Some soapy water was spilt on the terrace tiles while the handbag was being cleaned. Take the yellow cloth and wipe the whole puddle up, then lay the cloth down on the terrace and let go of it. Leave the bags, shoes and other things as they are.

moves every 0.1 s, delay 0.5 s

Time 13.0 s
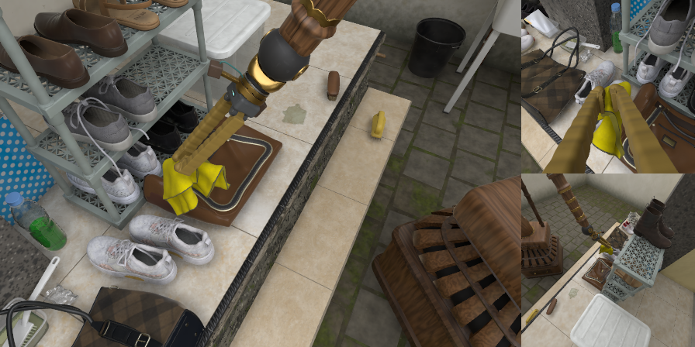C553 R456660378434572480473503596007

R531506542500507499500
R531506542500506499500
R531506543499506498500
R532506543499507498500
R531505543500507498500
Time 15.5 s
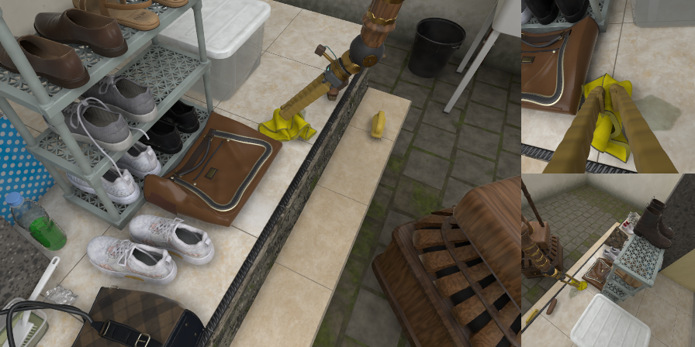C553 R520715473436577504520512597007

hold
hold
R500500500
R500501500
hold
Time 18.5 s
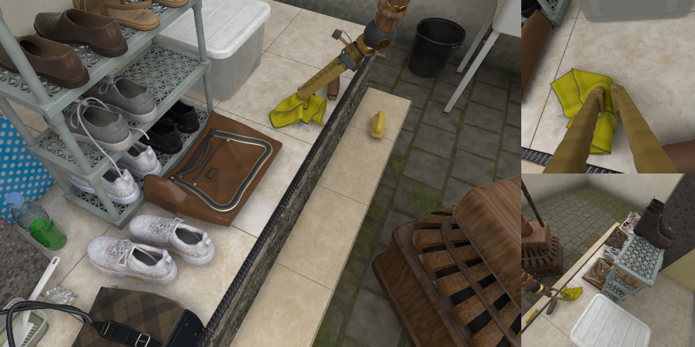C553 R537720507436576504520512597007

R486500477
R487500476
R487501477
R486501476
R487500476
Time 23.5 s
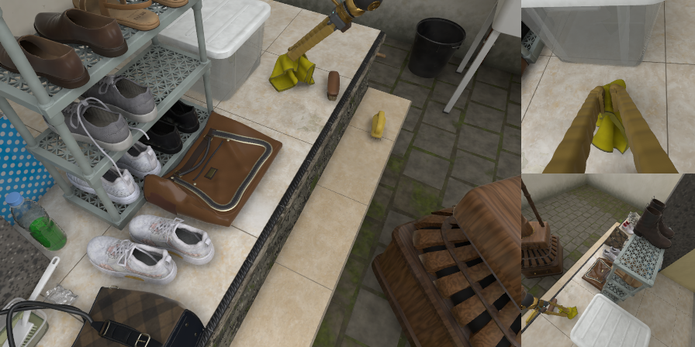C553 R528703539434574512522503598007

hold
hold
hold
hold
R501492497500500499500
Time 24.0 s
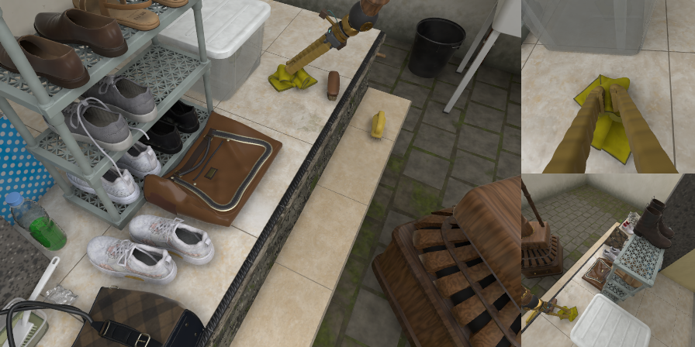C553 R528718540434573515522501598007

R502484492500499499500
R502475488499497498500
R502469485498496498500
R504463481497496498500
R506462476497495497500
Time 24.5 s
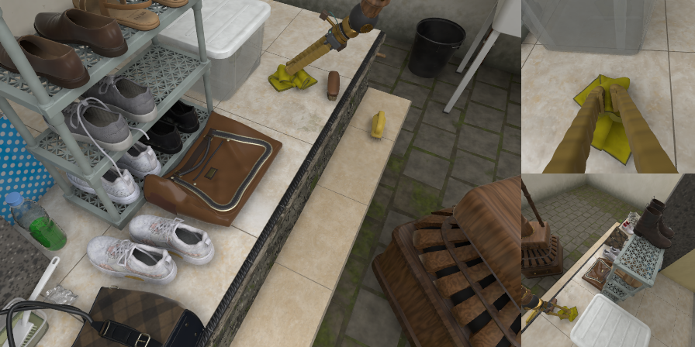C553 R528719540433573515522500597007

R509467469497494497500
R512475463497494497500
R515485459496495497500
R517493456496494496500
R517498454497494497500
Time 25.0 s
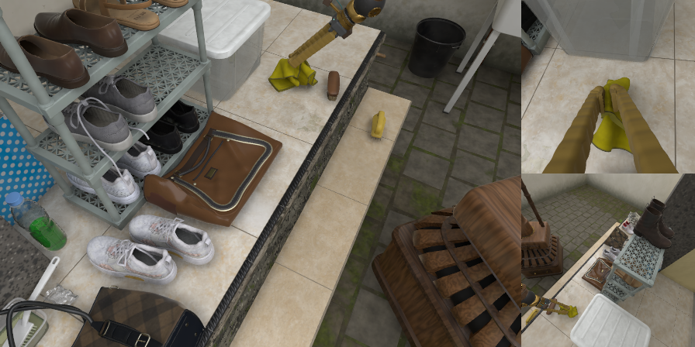C553 R530702532435575510517502599007

R517500454497494497500
R518502455496495497500
R518505456496495497500
R517513459497495498500
R515523463497495498500
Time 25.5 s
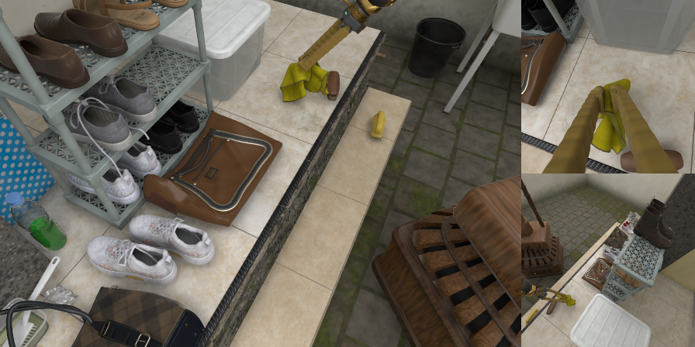C553 R536693513438579501509506599007

R512533471
R509538480499498499500
R506538487499498499500
R504533491
R503524494
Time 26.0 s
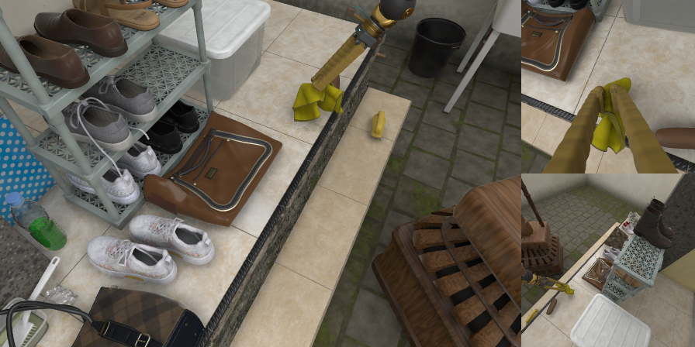C553 R546695489442581493501510600007

R502517496
R501509498
hold
hold
hold
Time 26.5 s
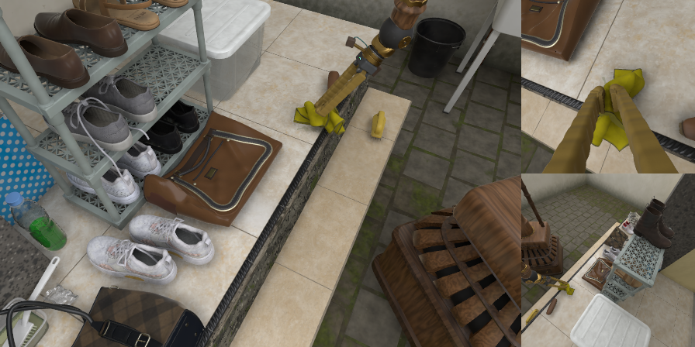C553 R551716478444582489498512599007

hold
hold
hold
hold
hold
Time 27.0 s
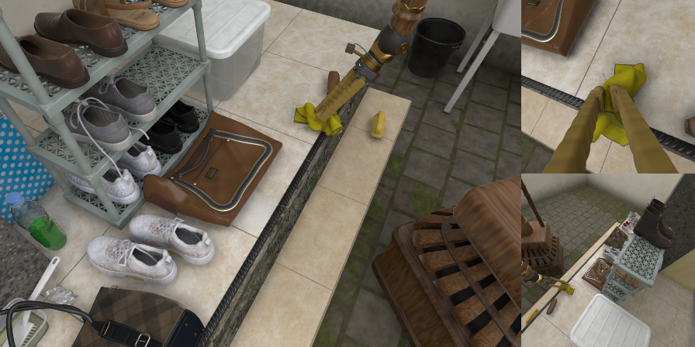C553 R551719477444582489498512599007

hold
R500500500500500500500
R500501500
hold
hold
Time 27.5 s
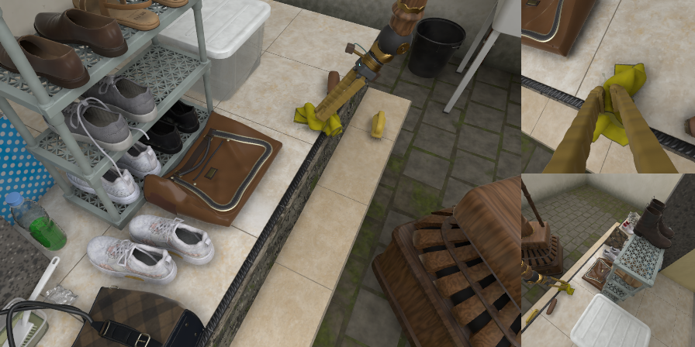C553 R551719477444582489498512599007

R500500500
hold
hold
R500501500
hold
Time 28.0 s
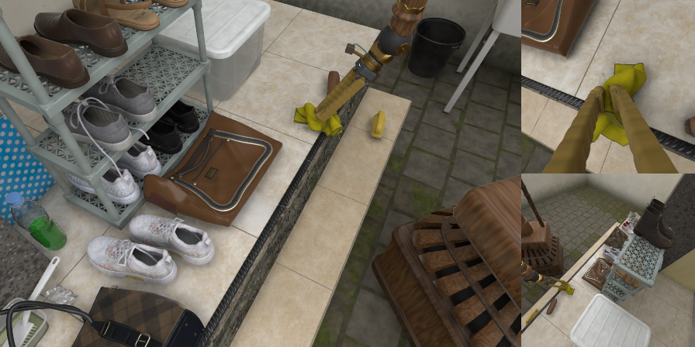C553 R551719477444582489498512599007

R499500496
R497499491
R495500486
R494501483
R492500483
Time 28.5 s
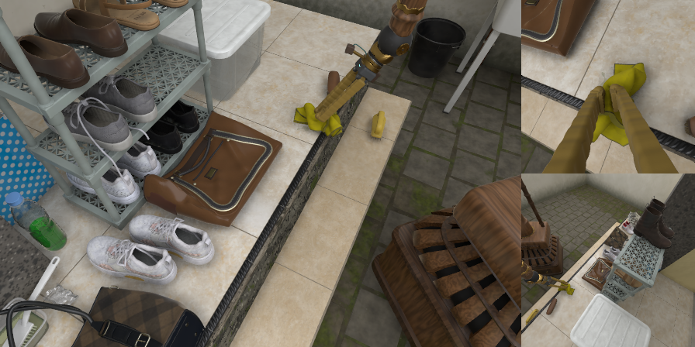C553 R551720477444582489498512599007

R490500484
R486500490
R483501497
R484501504
R487500510
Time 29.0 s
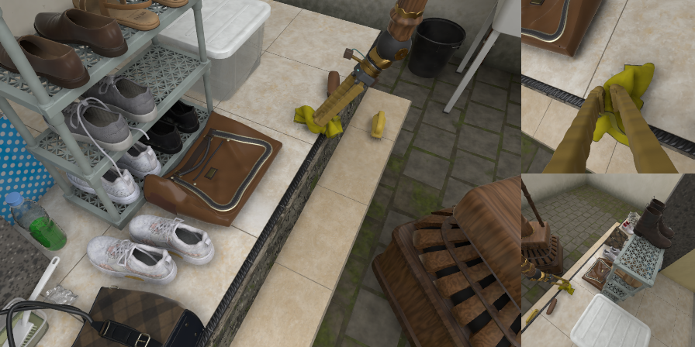C553 R549720471444582489498512599007

R494500515
R503500517
R508500518
R509501518
R509501517
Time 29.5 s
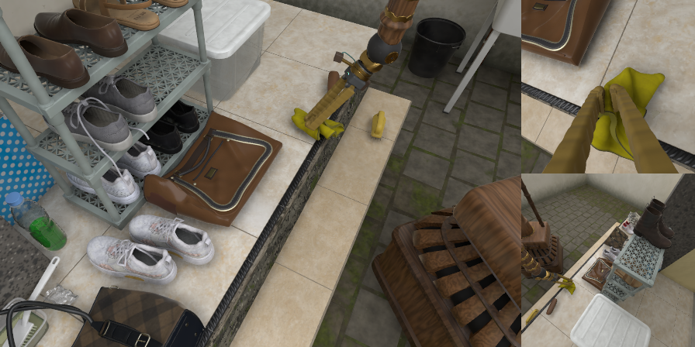C553 R541720469444582489498512599007

R509500517
R509500518
R508501518
R504501517
R497500516
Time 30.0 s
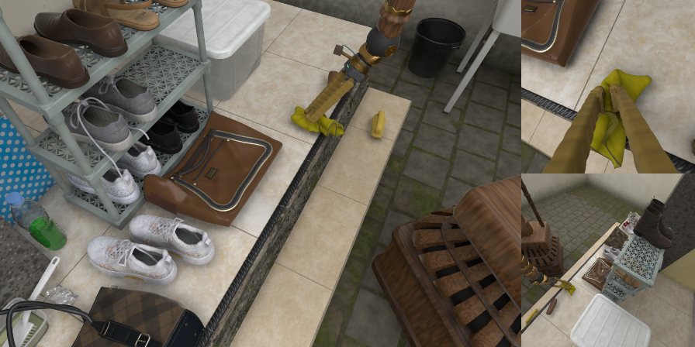C553 R542721477444582489498512599007

R490500512
R485501506
R482501499
R483500493
R487500487
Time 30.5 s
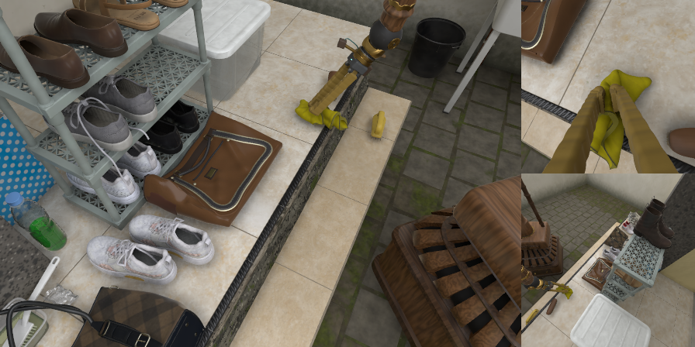C553 R546721488444582489498512599007

R490500484
R492500482
R493500482
R492500482
R492501482
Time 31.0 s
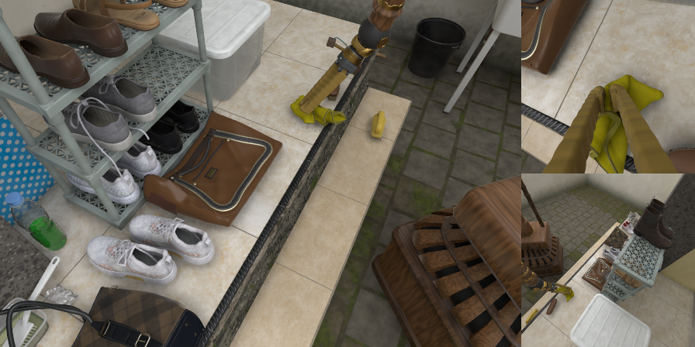C553 R538722488444582489498512599007

R492501482
R492500482
R490500486
R487501492
R486501501
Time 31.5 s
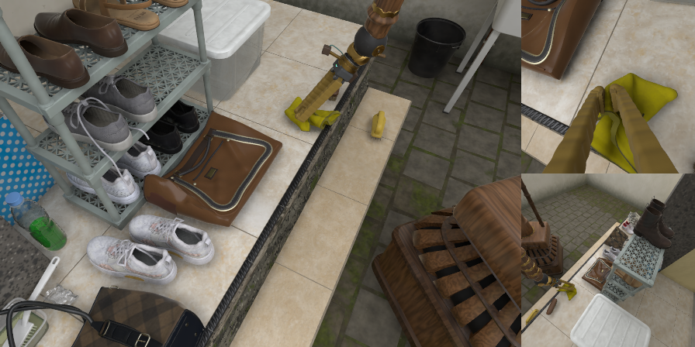C553 R533722478444582489498512599007

R488500510
R492500517
R495500519
R498500519
R501500519
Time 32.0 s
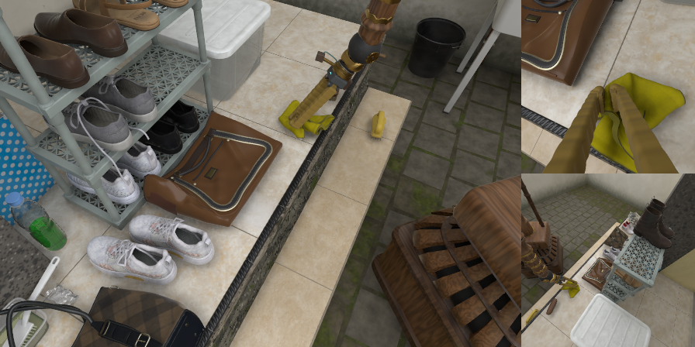C553 R528722472444582489498512599007

R503500520
R504500519
R504501519
R504501519
R505501519
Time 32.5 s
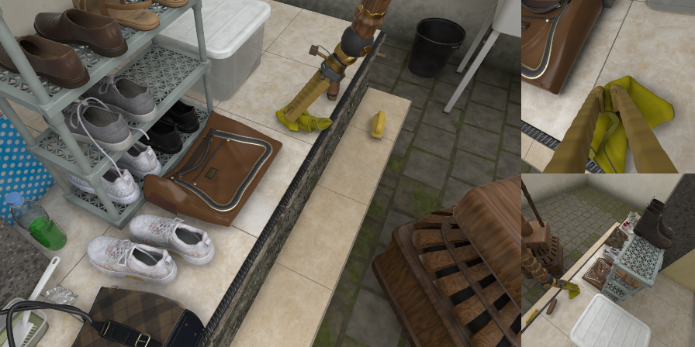C553 R524723481444582489498512599007

R504500519
R504500518
R504500517
R502500511
hold
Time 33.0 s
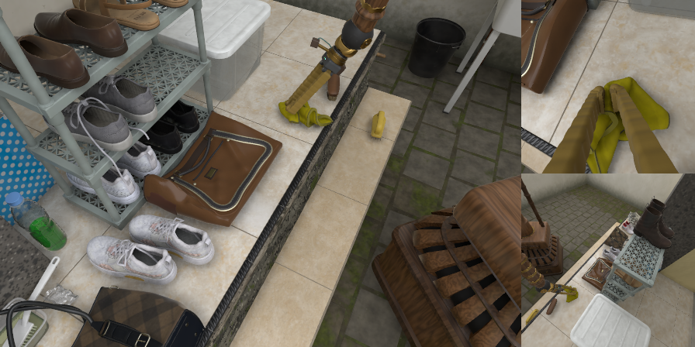C553 R527723491444582489498512599007

R500500500
hold
hold
R500491504501501501500
R500482509501502501500
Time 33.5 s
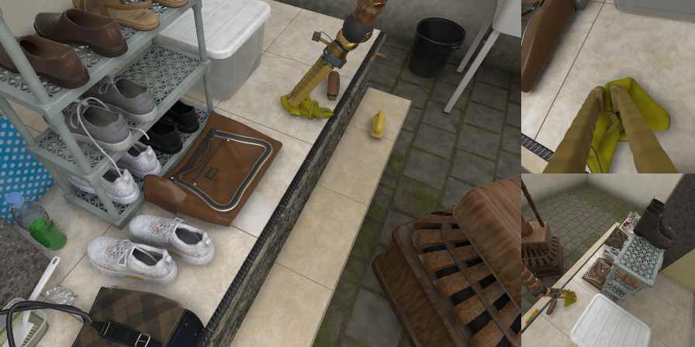C553 R528723499444582489498512599007

R500473514501502501500
R500467517502503502500
R500462520502504502500
R499460523502504502500
R499461528502504502500
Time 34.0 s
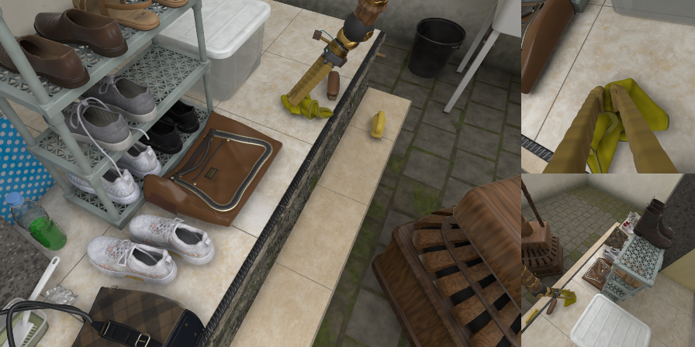C553 R528721501443582490499511599007

R500467532502504503500
R500477539503505503500
R500490544503505503500
R500504544503505503500
R499517540503505503500
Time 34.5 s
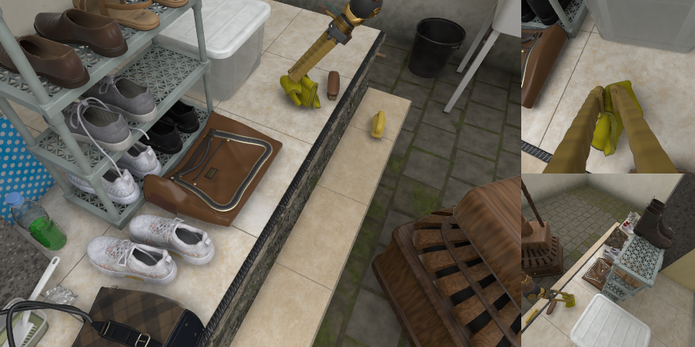C553 R528702512440580497505508600007

R499530529504506503500
R500539517504506503500
R500539508503505503500
R500535503503505502500
R500526501
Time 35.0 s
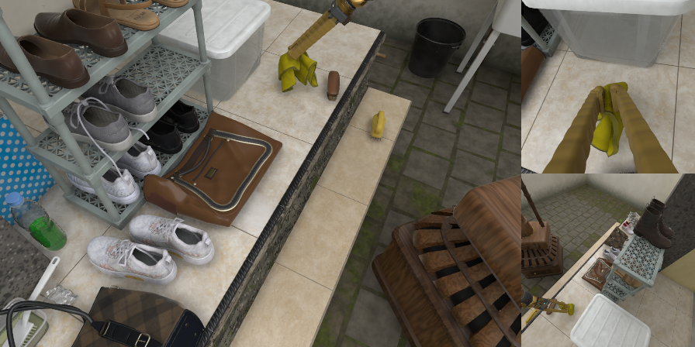C553 R528696534436577505513504599007

R500518500502502501500
R500509500
hold
R500499500500501500500
hold
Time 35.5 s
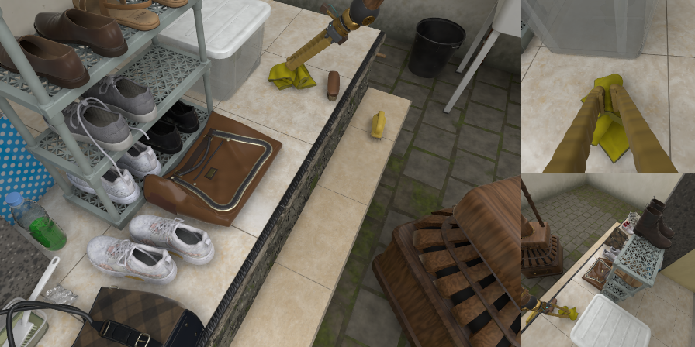C553 R528715540434574514521501598007

hold
hold
R500500500500500500540
R500499500500500500540
R501498500500500500540
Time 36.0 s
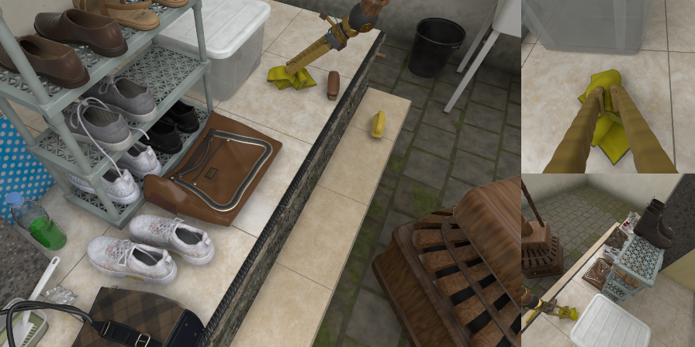C553 R528718541433573515522500597007

R501498500500501500540
R500499500500501500540
R500498499500500500540
R504491499500500500540
R510484498500500500540
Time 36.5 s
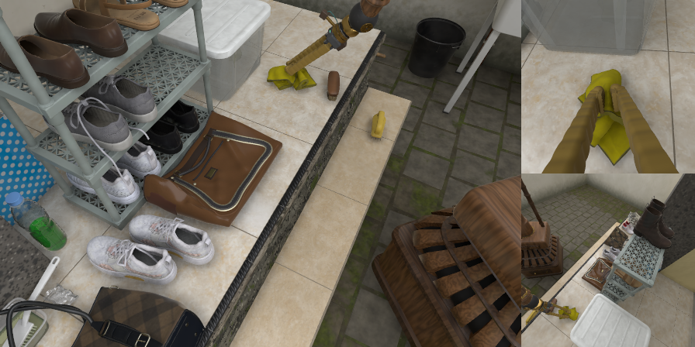C553 R528718541433573515522500598010

R515476497500500500540
R518469495500500500540
R522461494
R524457495
R524454495
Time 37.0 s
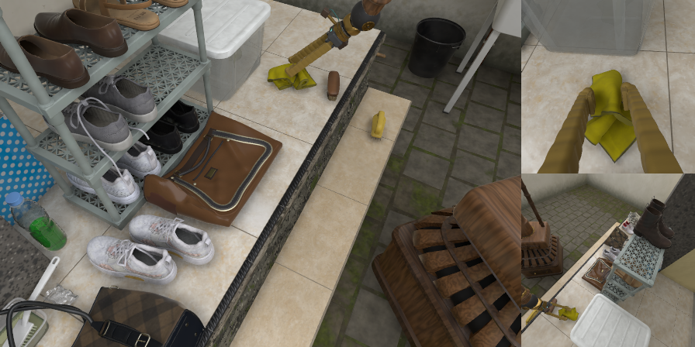C553 R529717540433573515523500597048

R523455494
R521458495
R518464496
R513472497
R509480497
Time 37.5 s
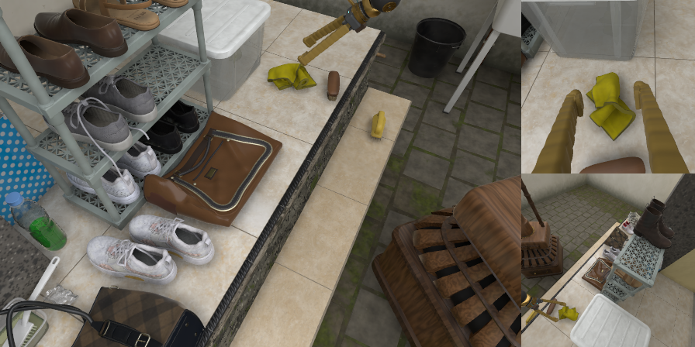C553 R541696538433572516523500597097

R505490498
hold
hold
hold
hold
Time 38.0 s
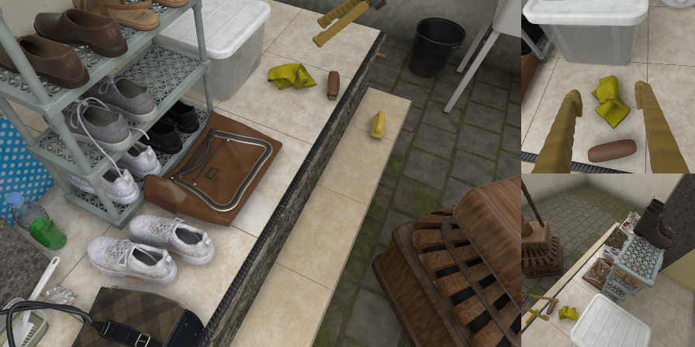C553 R550677535433573516523500597097

hold
hold
hold
hold
hold
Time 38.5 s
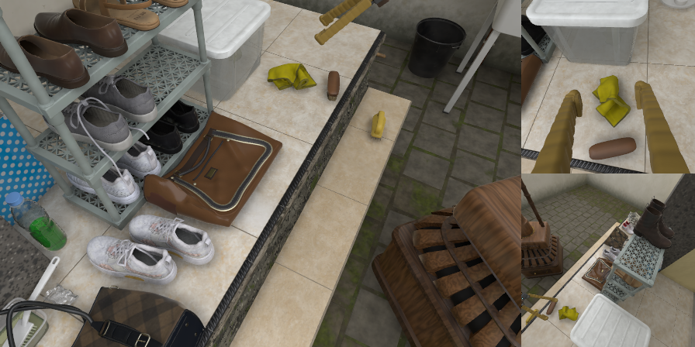C553 R551675535433573516523500597097

hold
hold
hold
hold
hold
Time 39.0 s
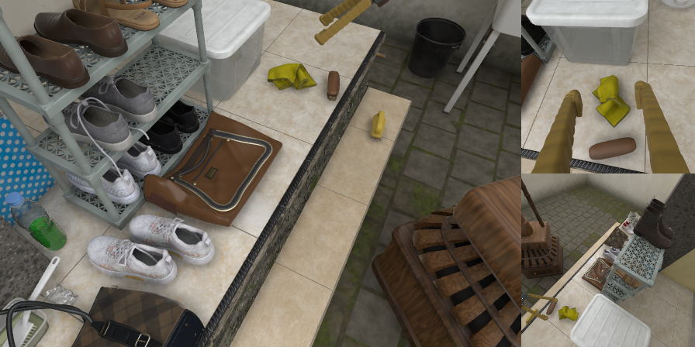C553 R551675535433573516523500597097

hold
hold
hold
hold
hold
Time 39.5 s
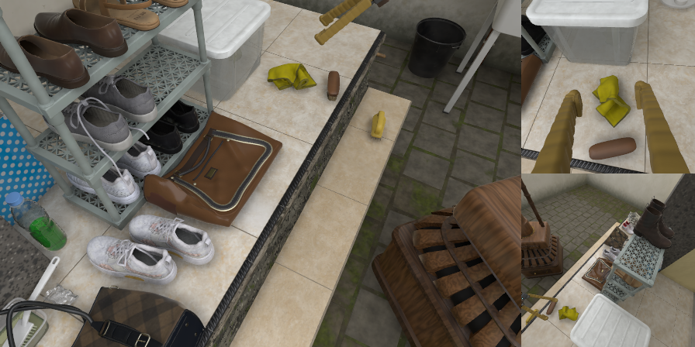C553 R551675535433573516523500597097

done
